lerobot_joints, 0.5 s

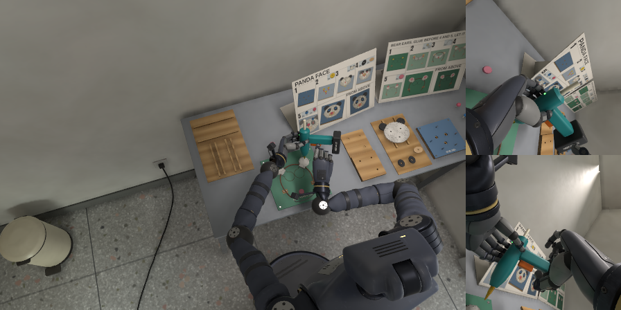R joints 28 39 -73 116 -64 -105 80, 501 -248 181, 69 -59 -42, 44 -12 89, 37, tips 15 11 112, 15 82 114, 6 43 74, -10 40 66, -21 39 60. L joints 56 1 -79 57 122 -12 44, 588 -244 156, -19 -98 1, -87 18 47, 35, tips 15 -25 124, 20 -75 126, 3 -75 125, -13 -76 122, -28 -71 108. Torso joints 742. Base. Camera 181 314 1440, 35 -19 -92, -50 -87 -1
{"right_j1.pos": 27.7, "right_j2.pos": 39.5, "right_j3.pos": -73.3, "right_j4.pos": 116.1, "right_j5.pos": -63.6, "right_j6.pos": -105.2, "right_j7.pos": 79.9, "right_grip.pos": 38, "right_thumb_x.pos": 15.3, "right_thumb_y.pos": 11.1, "right_thumb_z.pos": 112.3, "right_index_x.pos": 15.2, "right_index_y.pos": 82.3, "right_index_z.pos": 113.6, "right_middle_x.pos": 6.3, "right_middle_y.pos": 43.2, "right_middle_z.pos": 73.9, "right_ring_x.pos": -9.5, "right_ring_y.pos": 40.5, "right_ring_z.pos": 65.8, "right_little_x.pos": -21.4, "right_little_y.pos": 38.8, "right_little_z.pos": 59.9, "left_j1.pos": 55.6, "left_j2.pos": 0.5, "left_j3.pos": -79.4, "left_j4.pos": 56.5, "left_j5.pos": 121.9, "left_j6.pos": -12.2, "left_j7.pos": 44.5, "left_grip.pos": 37, "left_thumb_x.pos": 14.6, "left_thumb_y.pos": -24.8, "left_thumb_z.pos": 124.2, "left_index_x.pos": 19.9, "left_index_y.pos": -74.6, "left_index_z.pos": 125.9, "left_middle_x.pos": 3.5, "left_middle_y.pos": -75.4, "left_middle_z.pos": 125.4, "left_ring_x.pos": -13.0, "left_ring_y.pos": -75.9, "left_ring_z.pos": 121.7, "left_little_x.pos": -28.3, "left_little_y.pos": -71.2, "left_little_z.pos": 108.3, "t1.pos": 742.2, "forward.pos": 0.0, "left.pos": 0.0, "turn_left.pos": 0.0}

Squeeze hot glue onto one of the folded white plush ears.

{"right_j1.pos": 25.7, "right_j2.pos": 35.8, "right_j3.pos": -68.6, "right_j4.pos": 111.9, "right_j5.pos": -66.0, "right_j6.pos": -103.2, "right_j7.pos": 75.5, "right_grip.pos": 38, "right_thumb_x.pos": 15.3, "right_thumb_y.pos": 10.9, "right_thumb_z.pos": 112.3, "right_index_x.pos": 15.1, "right_index_y.pos": 82.2, "right_index_z.pos": 113.7, "right_middle_x.pos": 6.3, "right_middle_y.pos": 43.5, "right_middle_z.pos": 73.3, "right_ring_x.pos": -9.6, "right_ring_y.pos": 40.5, "right_ring_z.pos": 65.2, "right_little_x.pos": -21.2, "right_little_y.pos": 38.8, "right_little_z.pos": 59.9, "left_j1.pos": 55.7, "left_j2.pos": 0.7, "left_j3.pos": -79.4, "left_j4.pos": 56.9, "left_j5.pos": 122.1, "left_j6.pos": -12.2, "left_j7.pos": 44.8, "left_grip.pos": 21, "left_thumb_x.pos": 19.3, "left_thumb_y.pos": -64.7, "left_thumb_z.pos": 106.3, "left_index_x.pos": 19.9, "left_index_y.pos": -49.6, "left_index_z.pos": 119.0, "left_middle_x.pos": 4.5, "left_middle_y.pos": -65.2, "left_middle_z.pos": 122.8, "left_ring_x.pos": -12.7, "left_ring_y.pos": -71.5, "left_ring_z.pos": 120.9, "left_little_x.pos": -28.7, "left_little_y.pos": -69.2, "left_little_z.pos": 108.2, "t1.pos": 740.9, "forward.pos": 0.0, "left.pos": 0.0, "turn_left.pos": 0.0}
